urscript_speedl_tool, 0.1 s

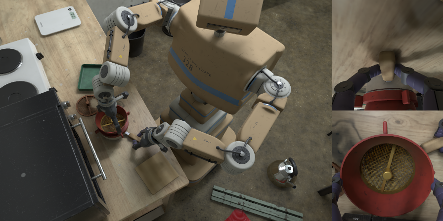R -180 943 495, -1 100 2, 52 2 -85, 124, tips 0 -74 146, 0 67 145. L -74 1004 436, -49 82 29, -50 0 -86, 15, tips 0 16 145, 0 -15 146. Base. Camera 1823, 4 87 50, 100 -5 0

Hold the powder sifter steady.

speedl(in_tool([-0.006, -0.010, 0.000, 0.02, -0.04, 1.95]), a=5) # right
rq_move(35) # right
set_thumb([0.000, 0.000, 0.000]) # right
set_index([0.000, 0.000, 0.000]) # right
speedl(in_tool([0.000, 0.000, 0.000, 0.00, 0.00, 0.00]), a=5) # left
rq_move(254) # left
set_thumb([0.000, 0.000, 0.000]) # left
set_index([0.000, 0.000, 0.000]) # left
set_base([0.000, 0.000, 0.00])
